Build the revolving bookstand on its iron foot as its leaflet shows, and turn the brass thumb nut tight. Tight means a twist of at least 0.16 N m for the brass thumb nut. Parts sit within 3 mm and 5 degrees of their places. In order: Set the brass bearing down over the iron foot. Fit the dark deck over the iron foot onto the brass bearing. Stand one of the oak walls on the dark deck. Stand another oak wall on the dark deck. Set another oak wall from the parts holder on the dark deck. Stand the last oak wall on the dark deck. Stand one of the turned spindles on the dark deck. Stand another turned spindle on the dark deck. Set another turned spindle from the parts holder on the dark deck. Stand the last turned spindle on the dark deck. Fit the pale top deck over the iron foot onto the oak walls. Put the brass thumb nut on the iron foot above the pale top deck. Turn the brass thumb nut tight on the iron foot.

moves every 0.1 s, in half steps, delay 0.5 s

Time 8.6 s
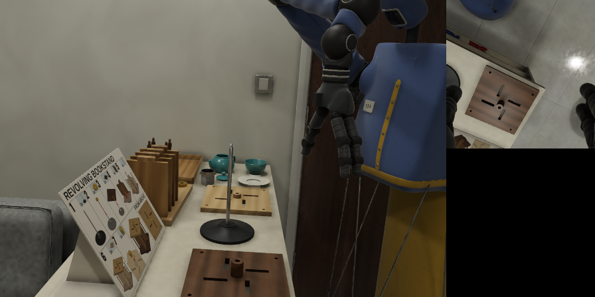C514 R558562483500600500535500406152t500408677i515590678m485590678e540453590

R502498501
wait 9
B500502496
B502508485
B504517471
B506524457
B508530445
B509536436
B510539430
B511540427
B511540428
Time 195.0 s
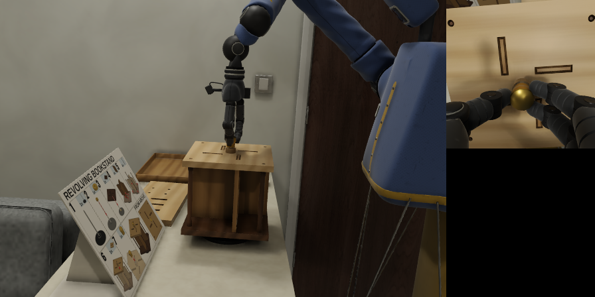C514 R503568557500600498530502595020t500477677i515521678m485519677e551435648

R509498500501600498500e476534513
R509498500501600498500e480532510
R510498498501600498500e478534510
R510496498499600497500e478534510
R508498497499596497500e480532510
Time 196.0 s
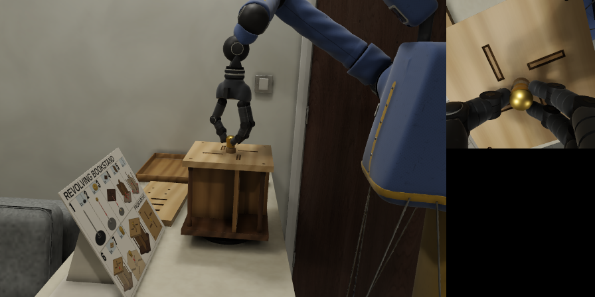C514 R503568557499600499582500442020t500476677i515520678m485518677e540452657

R510496493499536497500e504490495
R509496495499536497500e496506500
R509496495500536500500
R510496493500536500500
R510496493498536499500
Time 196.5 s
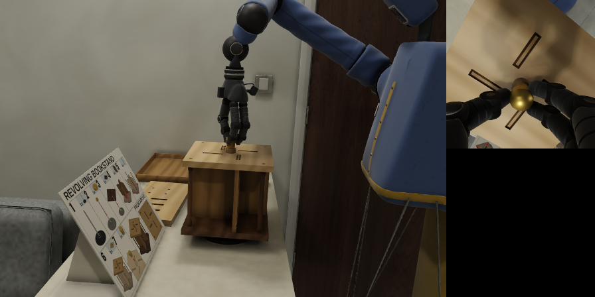C514 R503568557499600499542500409020t500477677i515520678m485519677e538455658

R508496493498536499500e492514503
R508496493501536498500e503496495
R508496493501536498500e509482489
R506496492498536499500e506490496
R506496492498528499500
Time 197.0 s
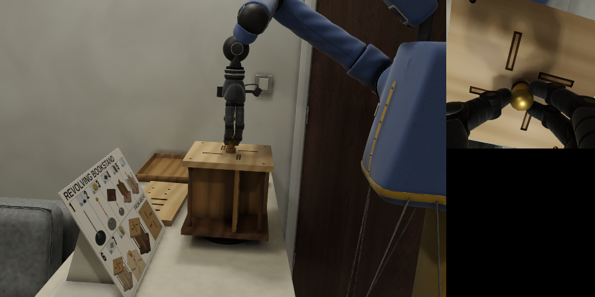C514 R503568558499600499509499400020t500477677i515520678m485519677e538454658

R505496494500518500500
R505498494500512500500
R506498492498512499500
R502498496500498500500
Ri500490496
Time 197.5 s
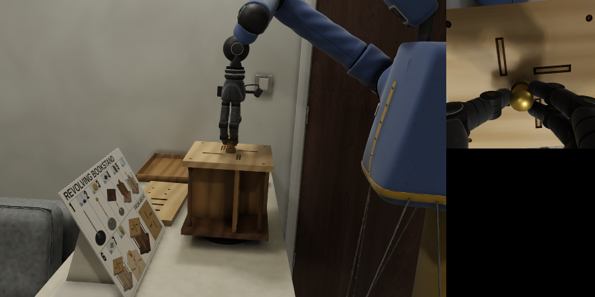C514 R504568557499600499475499403020t500477677i515519677m485520677e539453657

R502498496
hold
hold
Rt500516494i500492497m500489497
Rt500505498i500497499m500496499
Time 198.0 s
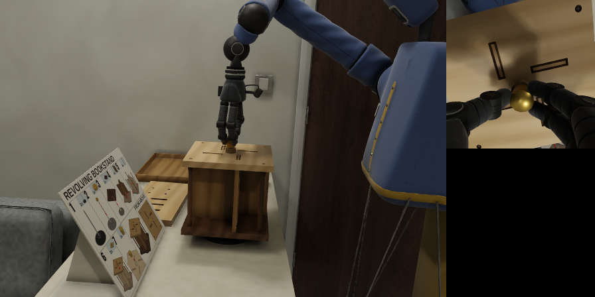C514 R504568558499600499465499406020t500478676i515519677m485521678e539454658

Rt500499500i500501500m500501500
Rt500498500i500502500m500502500
Rt500497500i500503500m500503500
Rt500496500i500504500m500504500
Rt500495500i500507500m500506500
Rm500504500
Rt500498500
Rm500501500
